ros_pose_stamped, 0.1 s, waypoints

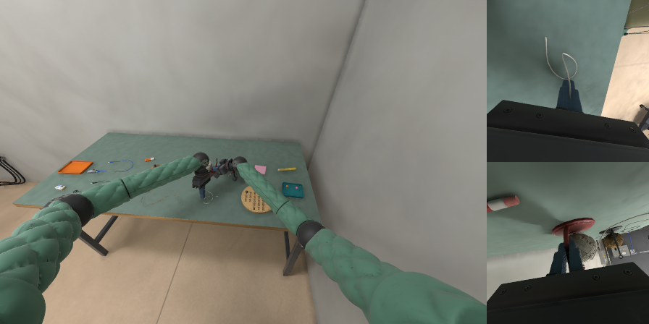R 959 138 54, 44 73 -52, -85 53 4, 7. L 762 197 31, -33 5 -94, -88 35 32, 0. Camera 152 -1 788, 76 -4 -65, -4 -100 0
right_pose: {position: {x: 0.9588, y: 0.1382, z: 0.0544}, orientation: {x: -0.415, y: 0.767, z: 0.250, w: 0.420}}
right_gripper: {position: 0.0075}
left_pose: {position: {x: 0.7618, y: 0.1968, z: 0.0312}, orientation: {x: 0.557, y: -0.813, z: -0.114, w: 0.125}}
left_gripper: {position: 0.0000}

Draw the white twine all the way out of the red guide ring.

right_pose: {position: {x: 0.9588, y: 0.1381, z: 0.0545}, orientation: {x: -0.415, y: 0.767, z: 0.249, w: 0.421}}
right_gripper: {position: 0.0325}
left_pose: {position: {x: 0.7628, y: 0.1972, z: 0.0313}, orientation: {x: 0.556, y: -0.814, z: -0.115, w: 0.125}}
left_gripper: {position: 0.0350}
